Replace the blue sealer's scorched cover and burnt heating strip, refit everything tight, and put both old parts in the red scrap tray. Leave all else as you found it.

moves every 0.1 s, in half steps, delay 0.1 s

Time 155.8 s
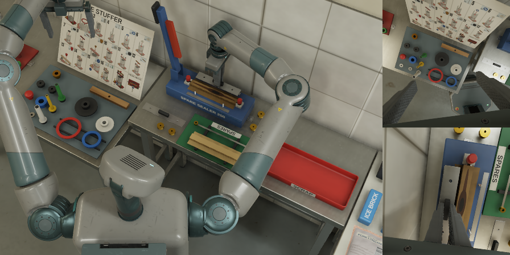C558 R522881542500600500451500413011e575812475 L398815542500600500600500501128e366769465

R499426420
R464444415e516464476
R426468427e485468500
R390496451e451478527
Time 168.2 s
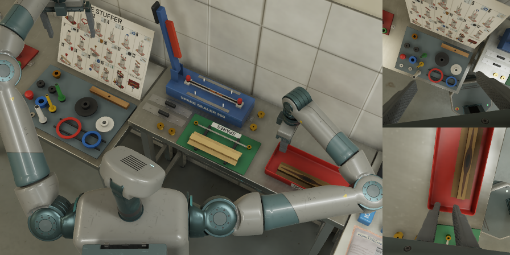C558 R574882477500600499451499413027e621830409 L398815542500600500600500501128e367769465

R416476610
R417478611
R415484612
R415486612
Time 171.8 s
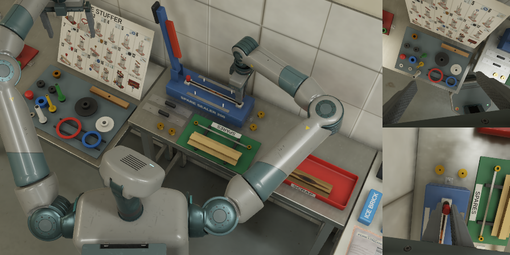C558 R541881522500600500450500413017e596812457 L398815542500600500600500501128e367769465

hold
hold
R491492484
R485488470
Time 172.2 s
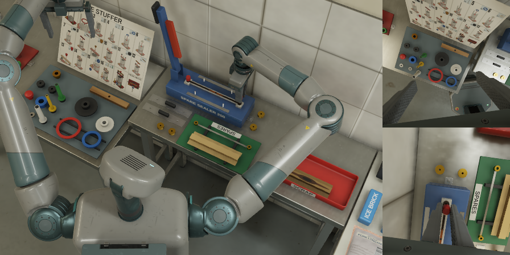C558 R541880522500600500450500413017e596812457 L398815542500600500600500501128e367769465

R477500451
R472520445
R478540453
R485550470
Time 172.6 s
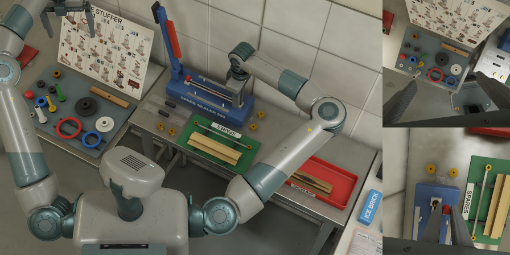C558 R537882514500600500450500413017e598813454 L398815541500600500600500501128e367769465

R494546485
R495536493
R497524497
R498516496
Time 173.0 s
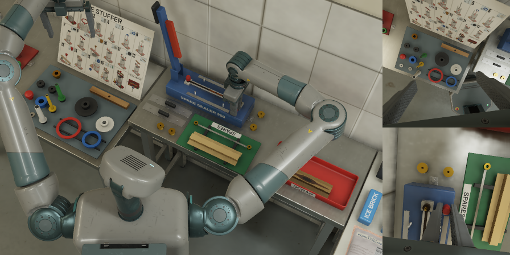C558 R536889513500600500450500413017e598816455 L398815542500600500600500501128e367769465

R499510498
R499504498500500500510
R499502498500500500509
hold
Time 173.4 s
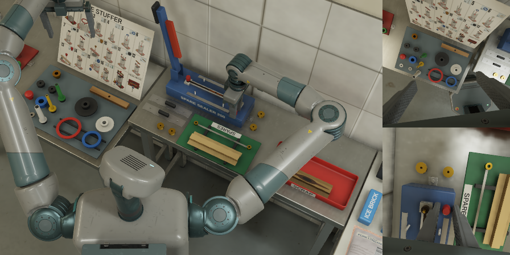C558 R536891513500600500450500413026e598817455 L398815541500600500600500501128e367769465

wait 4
R497492499e495492504
R497484499e496488502
R497472499
R497462499
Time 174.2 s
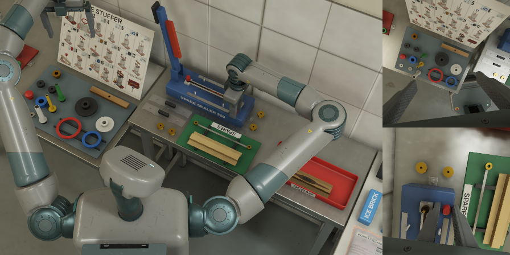C558 R536890513500600500450500413026e598815455 L398815542500600500600500501128e366769465

R488446507503500503500
R474434520506500508500
R446432542508500514500
R419440565510500518500
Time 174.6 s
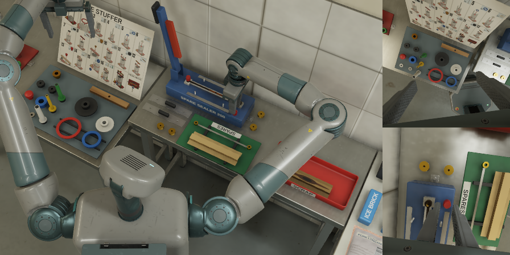C558 R534882515497600502450500413026e597812455 L398815541500600500600500501128e366769465

R398458582510500519500e441484560
R388474593513500521500e431490568
R383488598513500521500e428500570
R383498598514500522500e428514570
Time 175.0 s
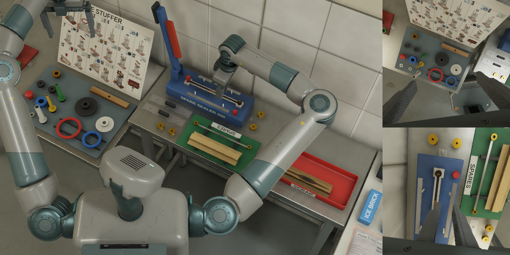C558 R518875528487599507450500413026e587810465 L398815542500600500600500501128e366769465

R384510595514500522500e429522567
R391520590513500521500
R408528576512500519500
R429534558511500515500
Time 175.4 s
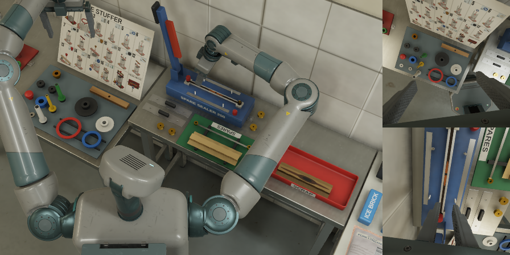C558 R500877543476596513450499413026e576813475 L398815542500600500600500501128e366769465

R458536533
R478534516
R493526505
R499520498
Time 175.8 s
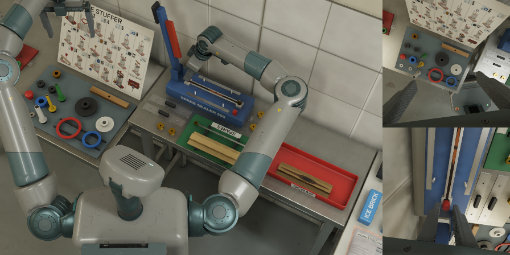C558 R493883549471594516450500413026e573818478 L398815542500600500600500501128e366769465

R499512498
R501506497
hold
hold
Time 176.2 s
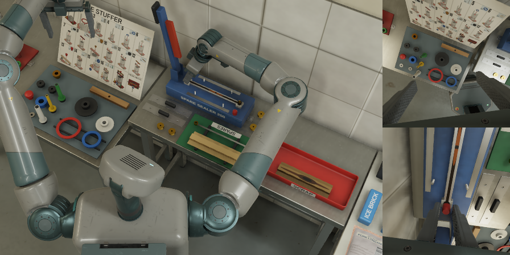C558 R493885550470594517450500413026e574819478 L398815541500600500600500501128e366769465

R499498498500500500482
R499498498
hold
hold
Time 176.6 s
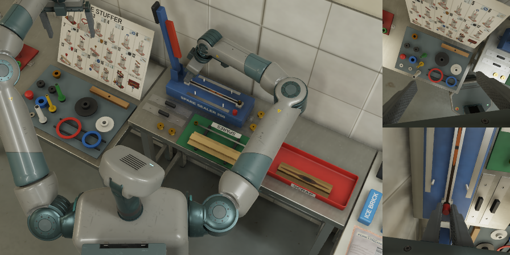C558 R493885549470594517451500413017e573819478 L398815541500600500600500501128e366769465

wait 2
R501492497
R501486497
R503480497
R503472497
R501466497
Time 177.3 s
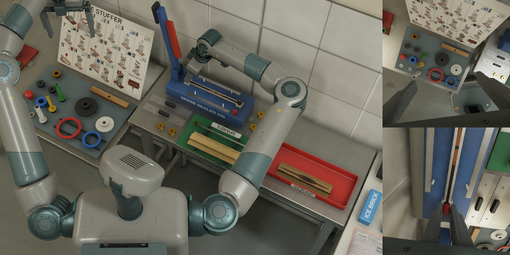C558 R493885549471594516451499413017e573819478 L398815542500600500600500501128e366769465

R501462497503500501500
R498474496
R497490499
R496494502
